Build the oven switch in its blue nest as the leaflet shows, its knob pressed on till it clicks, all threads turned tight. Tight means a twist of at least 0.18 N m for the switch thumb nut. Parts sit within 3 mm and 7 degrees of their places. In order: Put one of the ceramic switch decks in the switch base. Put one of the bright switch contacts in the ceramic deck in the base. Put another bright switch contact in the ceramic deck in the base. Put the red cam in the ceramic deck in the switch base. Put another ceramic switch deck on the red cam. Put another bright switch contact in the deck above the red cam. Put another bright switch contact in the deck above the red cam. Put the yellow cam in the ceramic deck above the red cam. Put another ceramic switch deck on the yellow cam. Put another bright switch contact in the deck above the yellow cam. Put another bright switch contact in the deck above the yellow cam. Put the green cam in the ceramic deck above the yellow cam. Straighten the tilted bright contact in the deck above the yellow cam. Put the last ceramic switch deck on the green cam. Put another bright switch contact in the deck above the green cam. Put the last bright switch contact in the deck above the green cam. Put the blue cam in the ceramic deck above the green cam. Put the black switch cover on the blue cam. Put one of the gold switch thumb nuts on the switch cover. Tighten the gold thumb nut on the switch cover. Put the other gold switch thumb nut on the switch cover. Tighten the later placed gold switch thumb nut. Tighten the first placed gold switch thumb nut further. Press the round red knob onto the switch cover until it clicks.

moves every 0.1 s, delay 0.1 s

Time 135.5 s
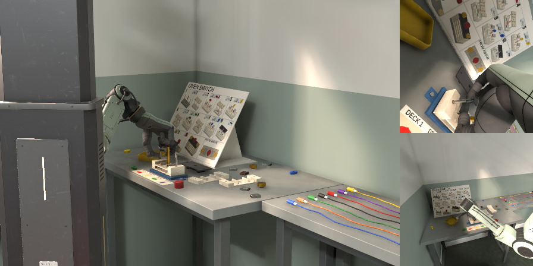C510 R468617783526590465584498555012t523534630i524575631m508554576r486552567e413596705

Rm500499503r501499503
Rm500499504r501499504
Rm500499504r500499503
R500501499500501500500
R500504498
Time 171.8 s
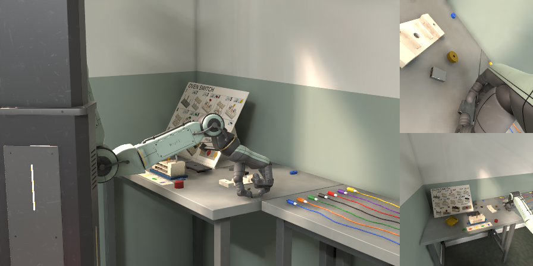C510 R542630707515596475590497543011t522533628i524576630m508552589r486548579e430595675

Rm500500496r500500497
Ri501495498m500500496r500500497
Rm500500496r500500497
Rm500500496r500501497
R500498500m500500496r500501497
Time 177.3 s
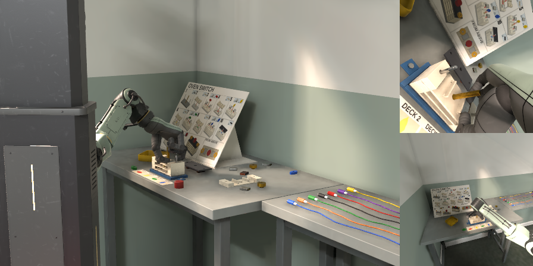C510 R477618768526590464584497555011t522535629i524576631m508554576r486552568e415595691

Rt500499500i501500500
Ri500501500
Rt500499500
Rt500498500i499502500
Rt500497500i500503500
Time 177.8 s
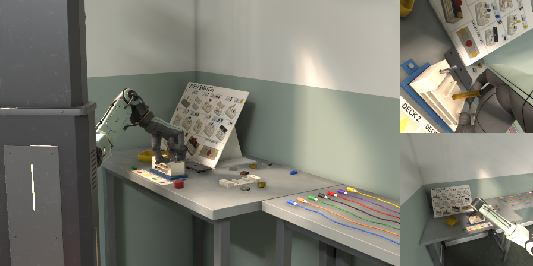C510 R477618768526590464584497555013t522534629i524577631m508554576r486552568e415595691

Rt500496500i499505500m500499503r500499503
Rt500498500m500498508r500498506
Rm500498509r500499506
R500499501m500500508r500499506
R500487500t501498500i500502500m500501506r500499505
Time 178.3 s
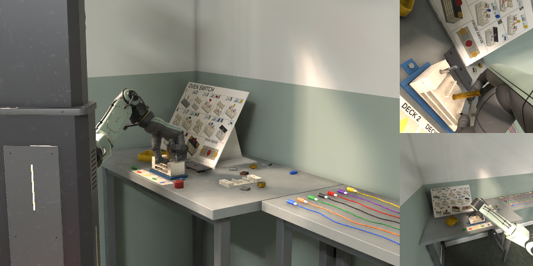C510 R477619768526590464584497555018t522530629i523582631m508552583r486550573e415595691

R501471500r500498505
R514465505503499502500t500499500m500500502
R531468510505497504500
R545480514507496505500
R552491517509496506500
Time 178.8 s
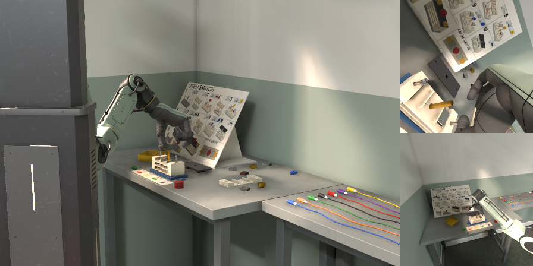C510 R483605771524592468582498557021t522528629i523584631m508553589r486548579e420593698

R555498518510495507500
R556500517511494507500
R555505517511494506500
R554511517511495506500
R549522516510495507500
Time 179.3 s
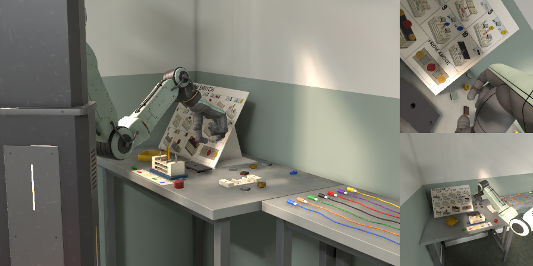C510 R512604781514598486577498564021t522528629i523584631m508552589r486548580e437586705

R542532513509495506500
R528536508508496505500
R513534504506497503500
R504523501504499501500
R499510500
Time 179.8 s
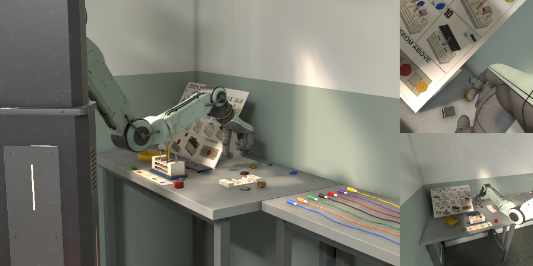C510 R531619788503600500572498570021t522528629i523584631m508552589r486548580e449581706

hold
hold
hold
R500501500
R499501501500504500500
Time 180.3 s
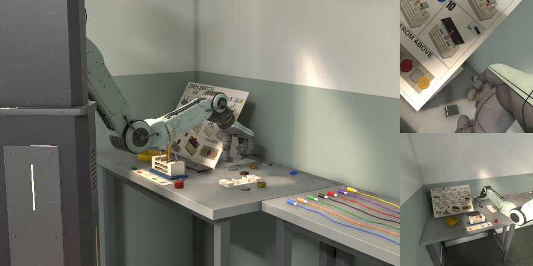C510 R531622788503600502572496569021t522528629i523584631m508552589r486548580e449582705

R497503502500516500500
R496505503500526500500
R496506503500529500500
R496505503500529500500
R496504503500530500500
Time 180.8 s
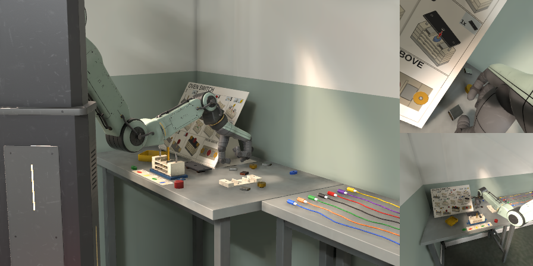C510 R529624789503600502593497538021t522528629i523584631m508552589r486548580e446582708

R496505503499529500500
R496506503499526499500
R497508503499520499500
R498511501500510500500
R499510500
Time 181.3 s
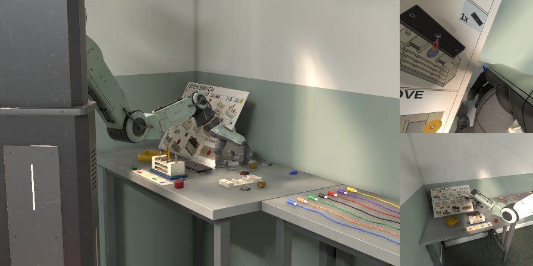C510 R528628790504600500600496493021t522528629i523584631m508552589r486548580e445577718

R500507499
R500503500t500503500i500497500
Rt500505500i500494500
Ri501494500
Rt500503500i501494500
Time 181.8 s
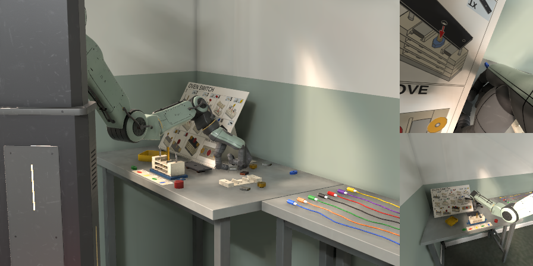C510 R527631790503600500600497492015t522532629i523580631m508552589r486548580e445577718

Ri501494500
Ri500497500
Rt500499499i500498498
Rt501502498i501497497m500500496r500500497
Ri501498498r500500496
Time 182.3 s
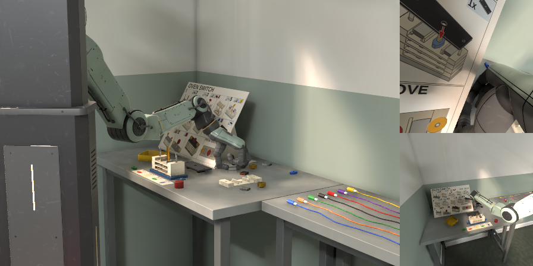C510 R527631790503600500600497492012t522533629i524575630m508552589r486548579e445577718

Rt500504499i500497499m500500496
Ri500495499m500500496r500500497
Rm500500496r500500497
Rm500500496r500500497
R501500500m500500496r500501497
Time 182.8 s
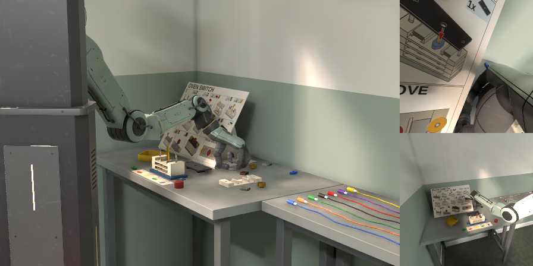C510 R527630790503600500600497492011t523534629i523576631m508553582r486548574e445577718

R500496500m500500496r500501497
R500493500
R500490500m500501498r500501497
R500486500499499500500
R498479500497497500500
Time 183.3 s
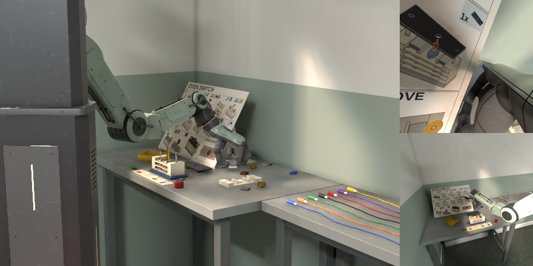C510 R528627790503600500600497493011t523534629i523576631m508553577r486550569e445577718

R492470500496494500500m500501499r500502499
R481459499494490500500
R467457498491487500500
R452465497489485500500
R442478496488484500500
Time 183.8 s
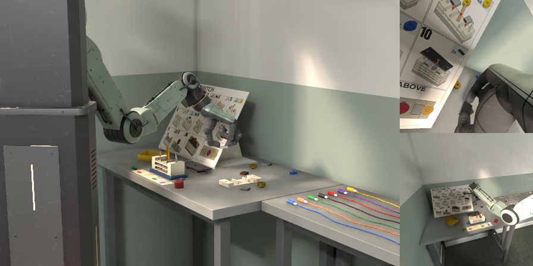C510 R517608789505599490599496510012t523534629i523576631m508554576r486552568e442578719

R437490495488483499500
R435497494488482498500
R434500494489483498500
R437505494490485497500
R443514495491487497500
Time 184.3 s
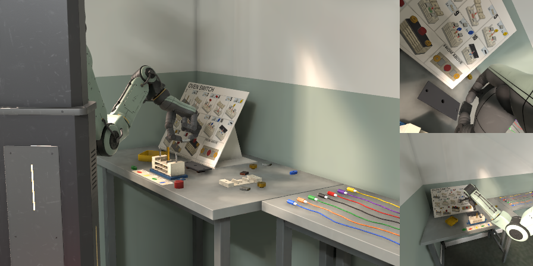C510 R483603785516595473591496542012t523534629i523576631m508554576r486552568e425586712

R455521496493489498500
R474524498495493499500
R490521499497496500500
R498512500
hold
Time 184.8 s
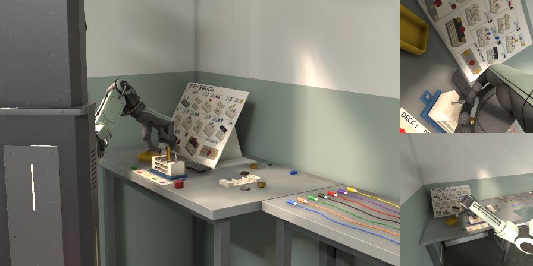C510 R467613783524591467583498555012t523534629i523576631m508554576r486552568e415591704

R500500500
hold
R500501500
R499503500501501499500
R499504499501502498500
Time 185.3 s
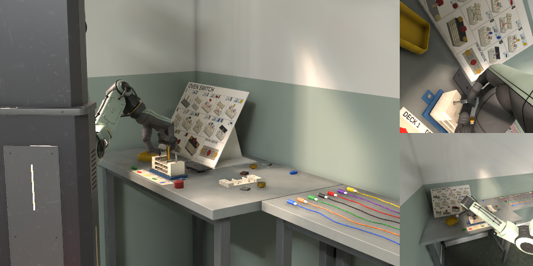C510 R467614783524591467584498555012t523534629i523576631m508554576r486552568e415591703

R499505499
R499505500
R500505501
R500504501
R500503501
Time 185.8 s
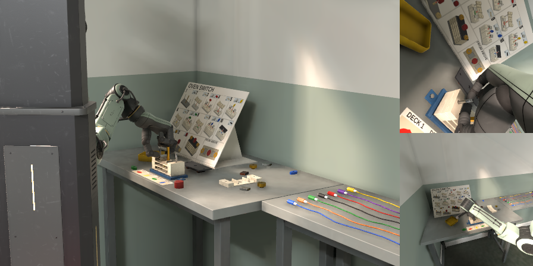C510 R467617783525591467584496554012t522534629i523576631m508554576r486552568e415592702

R500503502
R499503501
R498503500
R498504500
R498504500
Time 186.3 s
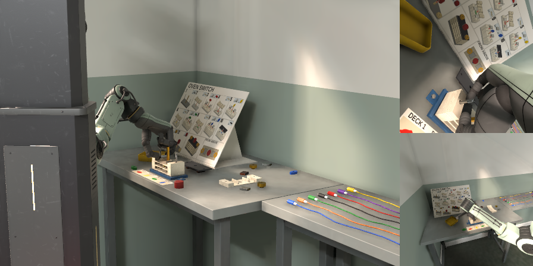C510 R467617783525591468584496553011t521535629i523576631m508554576r486552568e415592702

R499505500
R500505501
hold
hold
Rt501501499i501496498
Rt500501500i500499500
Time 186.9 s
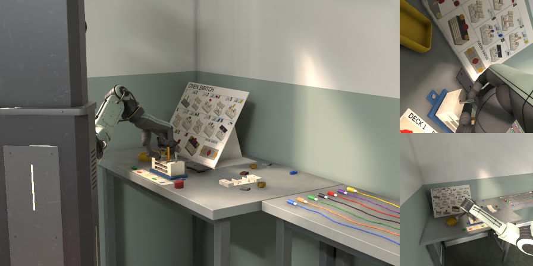C510 R467617783525592468584496553011t521535628i523577631m508554576r486552568e415592702

Rt500499500i500501500
hold
Rt501498500i500502500
hold
Rt501494501i499506501
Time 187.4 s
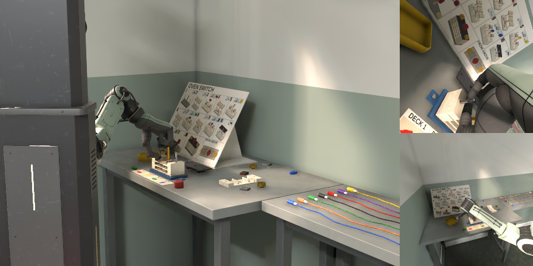C510 R467618783525592468585495553012t520534628i523577630m508554576r486552568e415592702

Rt501493501i499507501
Rt501494501i499507502
Rt502496501i499505501
R499496500500500501500t503501501i500499500m500498514r500496512
R498477501502500502500t502503501i500497500
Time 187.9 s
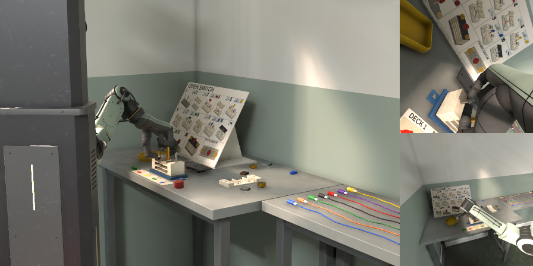C510 R467618783525592468584496553022t520528628i523583631m508554576r486552568e415592702

R493459503505501503500t501504500
R480451507508501505500t500501499i500498499
R466461512510501507500t500499500i500499500
R454486517511502508500t500502500
R453515517512502508500t500501500i500498499m500500499
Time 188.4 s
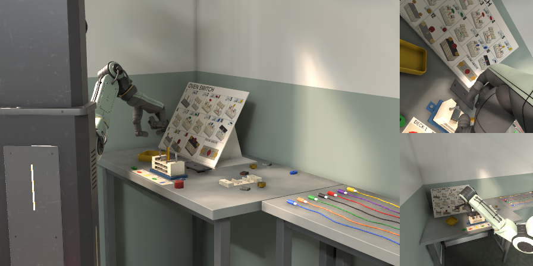C510 R455599788516597482586496552016t522531628i523580631m508552590r486548579e414590707

R465541512512502507500t500500501i500500499m499500500
R480552506511502507500t500501500i500501500m500500501
R491550502509501506500i500501501m500500501
R497538500507500504500
R499520500
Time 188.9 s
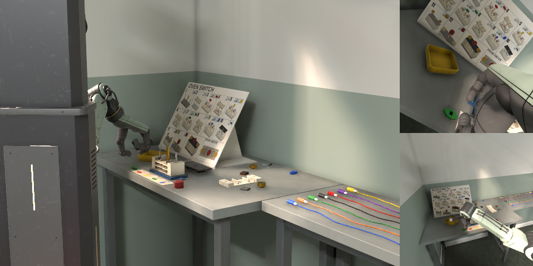C510 R441620793504600500587497549014t522533628i523580631m508552590r486548579e410594696

R500506500
hold
hold
R499510502
R497520505
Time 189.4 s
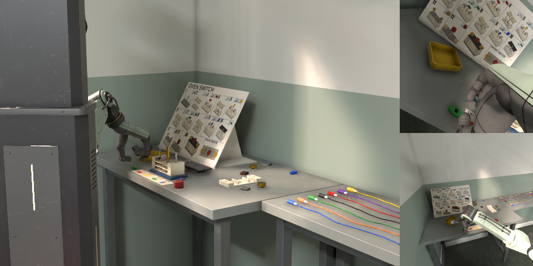C510 R441623794503600502587497549014t522533628i523580631m508552590r486548579e410595693

R498520504
R499514501
R500508500
hold
R500503500
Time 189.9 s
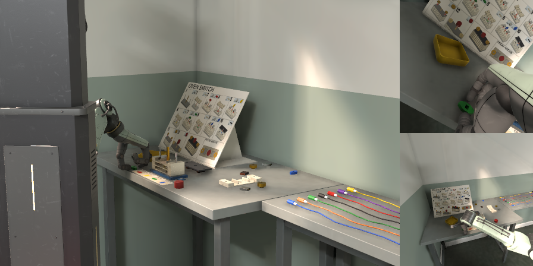C510 R440631795503600502587497549014t522533628i523580630m508552590r486548579e410595692

Rt500501500i500498500
Rt500505500i500495500
hold
Ri500495501
R500502499t500502501i500496501
Ri500495501
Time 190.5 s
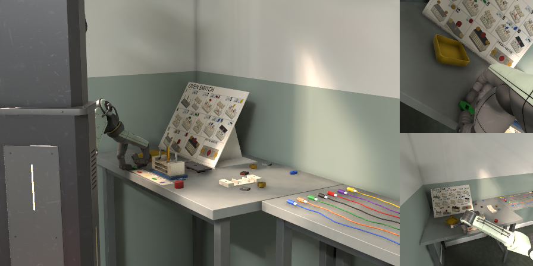C510 R440631795503600502587496549007t522537628i524575630m508552590r486548579e410595692

Rt500502500i501495500
Rt500502500i501495500
Rt500499499i500499499m500500499
Rt500501498i500498498m500500496r500501497
Rr500500496
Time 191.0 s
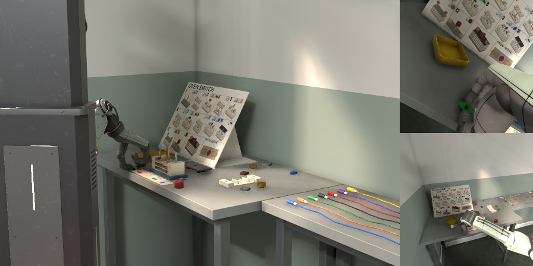C510 R440631795503600502587496549004t522538629i524571631m508552590r486548579e410595692

Rt501503500i501497500m500500496
Ri500497500m500500496r500500497
Rm500500496r500500497
hold
Rm500500496r500501497
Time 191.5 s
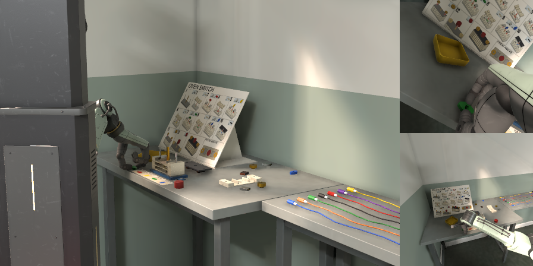C510 R440631795503600502587497549004t522539628i524571630m508552583r486549574e410595692

R500499500
R500495500
R500492500t500504499i500496499m500501498r500501498
R500489500
R500484500
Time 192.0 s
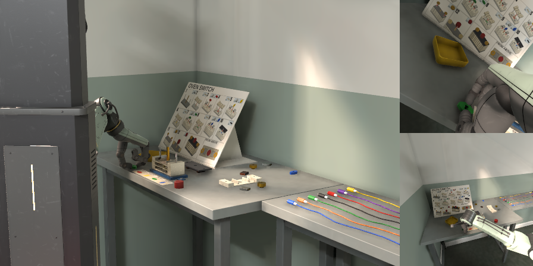C510 R440629795503600502587497549004t522539628i524570631m508553579r486550571e410595692

R502478499
R506466496
R512456493499498501500
R523456486
R534463478499498501500
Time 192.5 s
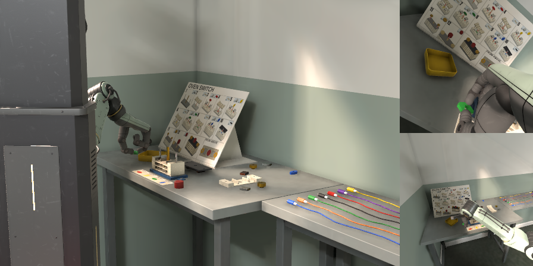C510 R443614793502600502587497550004t522539629i524570631m508554578r486550569e411594696

R542477471499497501500
R547489469499497501500
R545496470499498501500
R539499474499499500500
R528503482
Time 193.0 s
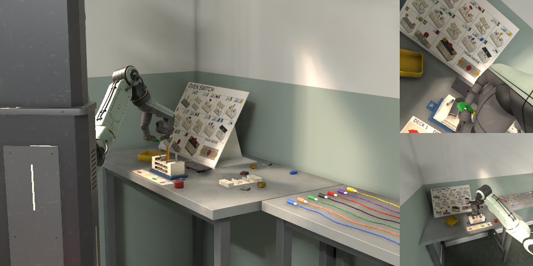C510 R465602779500600501584500554004t522539629i524570631m508554578r486550569e418594692

R517505489
R508504495
R502501498500500500500
hold
hold
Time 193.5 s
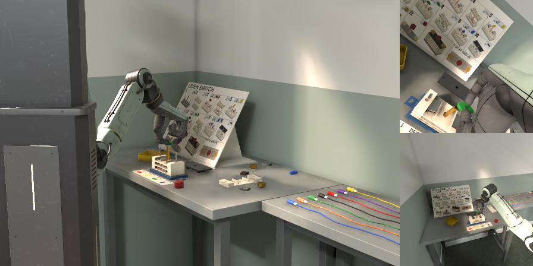C510 R474604773500600500584500554004t522539629i524570631m508554578r486550569e419595689

R496503506500501498500
R494505511501503497500
R495505508
R498504503
R501503500
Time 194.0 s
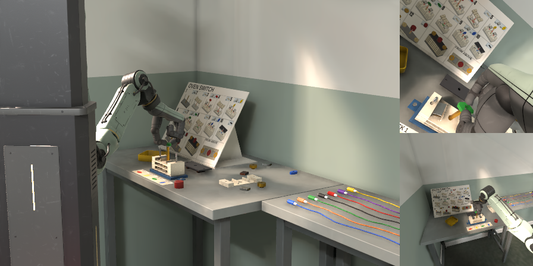C510 R472605776502600501585498552004t522539629i524570631m508554578r486550569e418595689

R501503499
R500504500
R499504500
hold
R500501500
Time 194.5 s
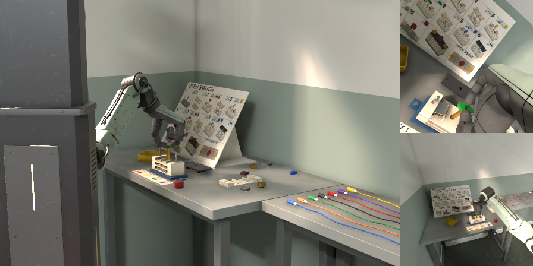C510 R472607776502600501585498552004t522539628i524570631m508554578r486550569e418595688

hold
hold
R500511500
R500521500
R500526500
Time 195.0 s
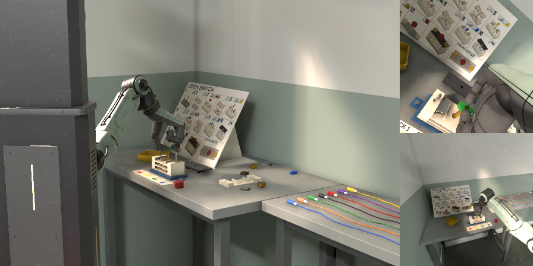C510 R472611776502600501585498552004t522539629i524570631m508554578r486550569e417595688

R500523500
R500516500
R500509500
hold
hold
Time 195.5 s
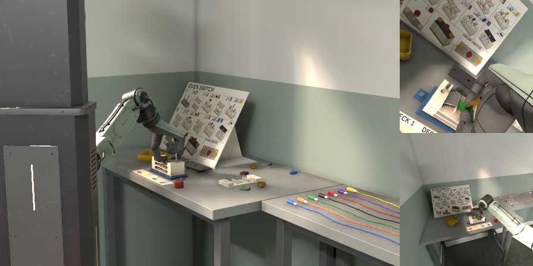C510 R472620776502600501585498552004t522539629i524570631m508554578r486550569e415596683

hold
Rt501502499i501498499
Rt500499500i500499500
Ri500501500
hold
Rt500499500i500502500
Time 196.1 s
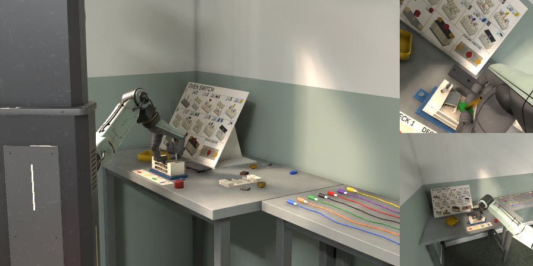C510 R472620776502600501585498552006t522537629i524571631m508554578r486550569e415596683

hold
Rt500495500i499506500m500500501r500500501
Rt500496500m500499506r500499505
Rt500499500m500499508r500499507
Rt500502500m500499508r500499506
R501494498i500500499m500500505r500499505
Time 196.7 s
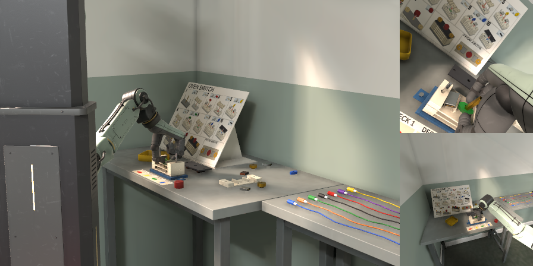C510 R472620776502600501585498552013t522533629i523577631m508552583r486549574e415596683

R503483495m500500503
R505472491500499501500m500500502
R508466486499498501500r500500501
R509467484499498501500
R508472485499498502500
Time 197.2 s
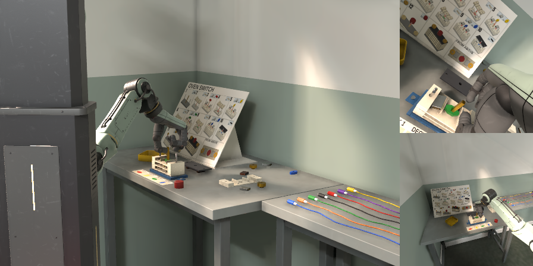C510 R474609772502600501585498553010t522535629i523577630m508552589r486548579e417596685

R505481490
R502492496
hold
hold
R493505512493500495500t500496500i499504500
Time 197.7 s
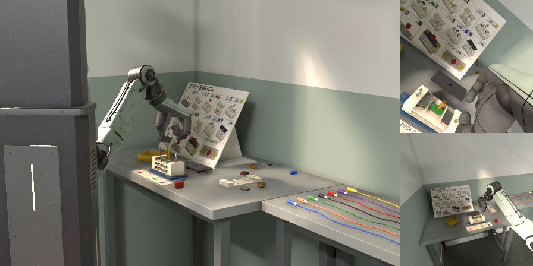C510 R477600768500600500584500555010t522535629i523577630m508552589r486548580e420595688

R486509524486500490500t500494500i499506500
R482511530482500488500
R482513528481500487500
R484517524481500487500
R487520519483500488500
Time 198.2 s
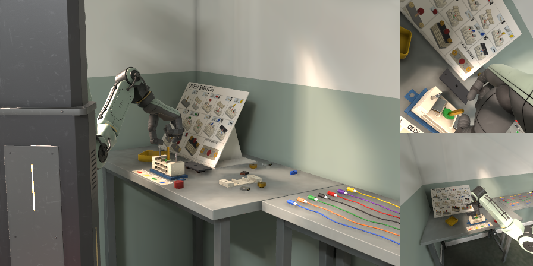C510 R471605778517596476584499555019t522530629i523583630m508552589r486548580e418592700

R492520512489500491500
R496518505494499495500
R499510501497499498500
R500503500
hold
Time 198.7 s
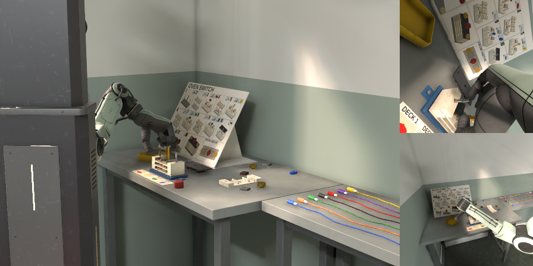C510 R467614782530585458583498555019t522530629i523583630m508552589r486548580e414590706

hold
R500502500
R500504500
R500505500
R500505500
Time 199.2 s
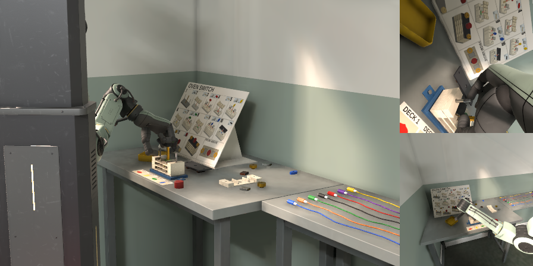C510 R467615783530586458583498556019t522530629i523583630m508552589r486548580e414590706

R500505500
R500505500
hold
R500501500
Rt500502500i500498500
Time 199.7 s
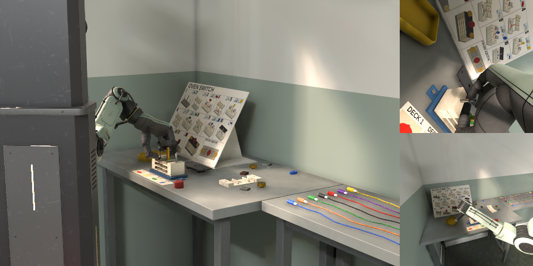C510 R467617783530586458583498556019t522530629i523583630m508552589r486548580e414590705

Rt500505500i500495500
hold
Ri500495500
Ri500495500
Rt500501500i500495500
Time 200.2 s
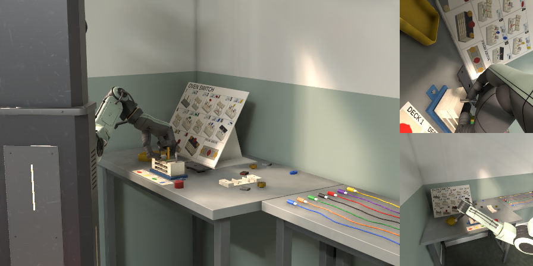C510 R467617783530586458583498556011t522534629i523577631m508552589r486548580e414590705

Rt500498500i500499500
Rt501501499i501498499m500500499r500500499
Rt501502498i501498498m500500496r500500496
Rt501504499i501496499
Rt500503499m500500496r500500496
Ri500495498m500500496r500500497
